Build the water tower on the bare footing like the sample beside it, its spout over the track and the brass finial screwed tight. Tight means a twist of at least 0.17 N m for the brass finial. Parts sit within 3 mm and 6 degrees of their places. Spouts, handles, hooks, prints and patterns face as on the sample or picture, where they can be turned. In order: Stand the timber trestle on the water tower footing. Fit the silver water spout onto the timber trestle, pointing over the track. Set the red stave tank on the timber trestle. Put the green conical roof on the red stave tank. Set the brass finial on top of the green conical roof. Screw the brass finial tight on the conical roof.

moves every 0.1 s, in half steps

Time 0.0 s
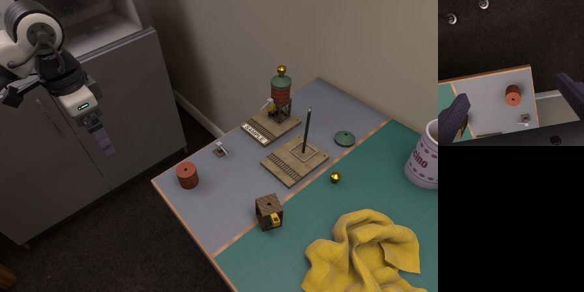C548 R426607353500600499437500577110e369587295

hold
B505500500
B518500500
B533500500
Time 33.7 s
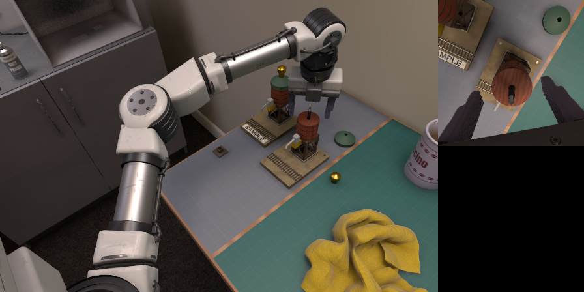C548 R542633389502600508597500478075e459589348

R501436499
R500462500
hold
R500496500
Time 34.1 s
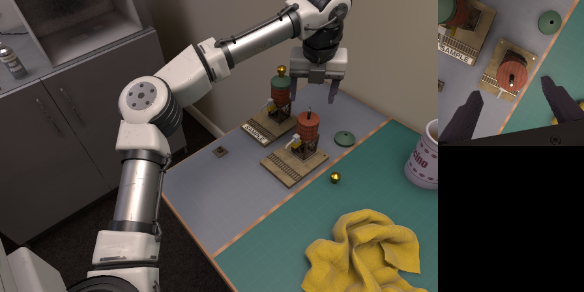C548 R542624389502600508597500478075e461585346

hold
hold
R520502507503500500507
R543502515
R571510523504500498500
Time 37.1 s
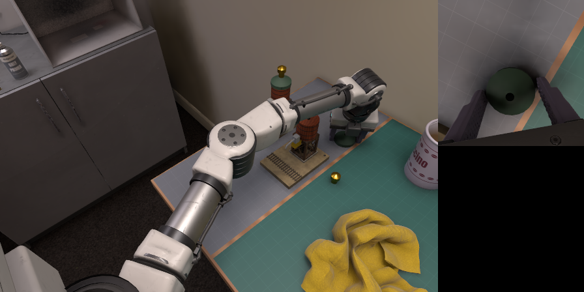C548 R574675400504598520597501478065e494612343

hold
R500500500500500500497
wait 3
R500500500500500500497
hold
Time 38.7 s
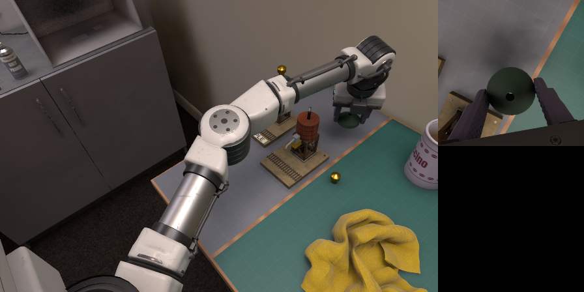C548 R572651400504598520597501478057e492600343

R484392494
R472398489
R455406484e451446501
R435424480e424448510
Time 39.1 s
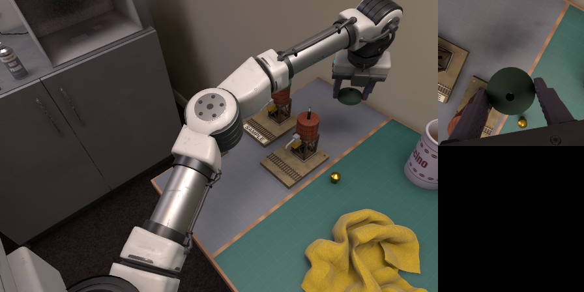C548 R567629397504598520597500478057e486589342

R416452471500500500500e393462517
R406480467e382476518
R403498467e383488514
R426514474e408496506
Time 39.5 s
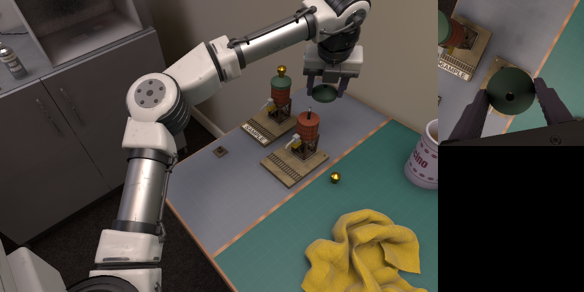C548 R550622391504598521597500478057e462583345

R460530485
R487532494
hold
R500504500
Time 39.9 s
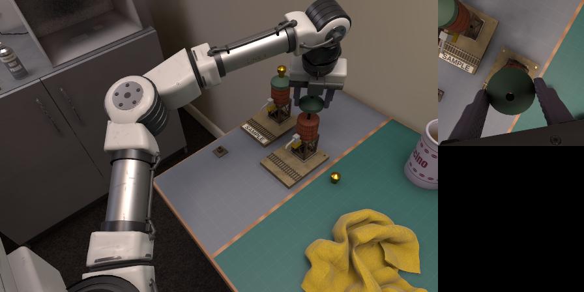C548 R542627388504598520597500478057e456584346

hold
hold
R500504500
R500508500
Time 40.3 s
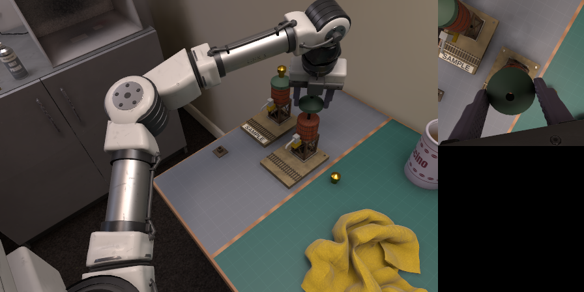C548 R542627388504598520597500478057e456584346

R500510500
R500510500
R499510501
R499510501
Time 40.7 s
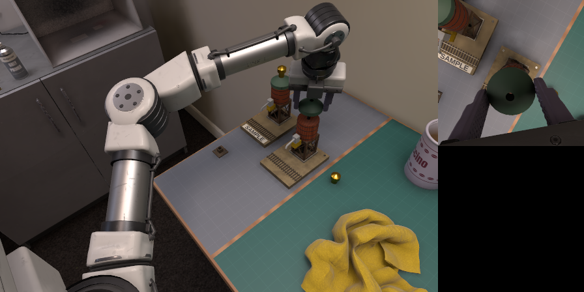C548 R542630388504598520597500478057e455586347

R500510500
R500512500
R500512500
R500512500
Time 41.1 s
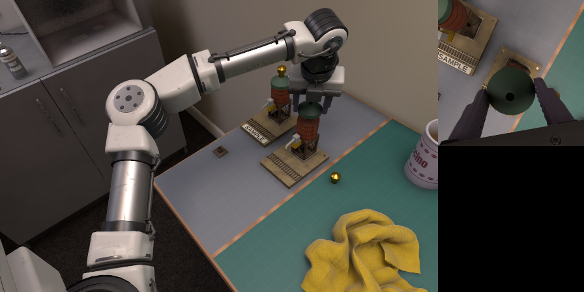C548 R542632388504598520597500478057e455587347

R500510500
R500510500
R500510500
R500510500e499498499
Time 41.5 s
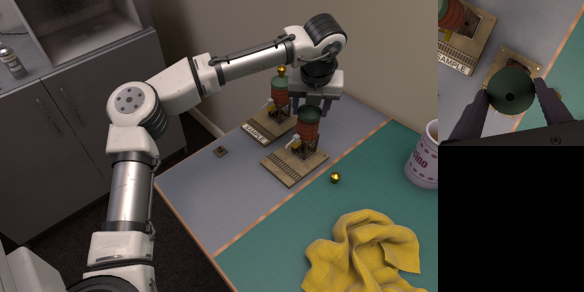C548 R542635388504598520597500478057e455588348

R500510500
R500510500
R500512500
R500512500
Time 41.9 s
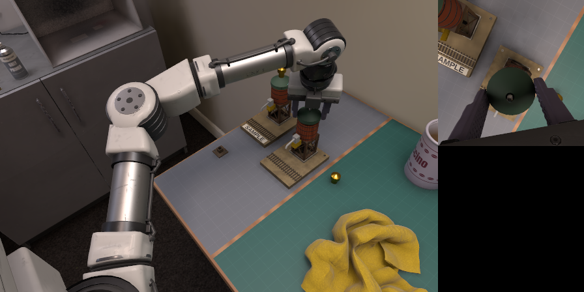C548 R542637388504598520597500478057e454588348

R500508500
hold
hold
R501502499500500500522
hold
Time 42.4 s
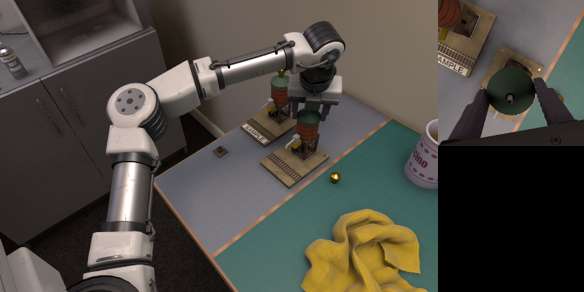C548 R542638388504598520597500478057e454589348

hold
hold
hold
hold
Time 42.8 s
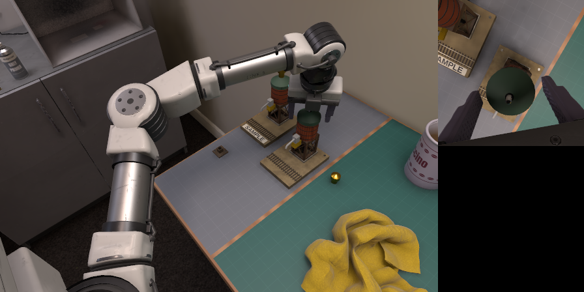C548 R542638388504598520597500478076e454589348

hold
hold
R499492501
R500478500
R500460500
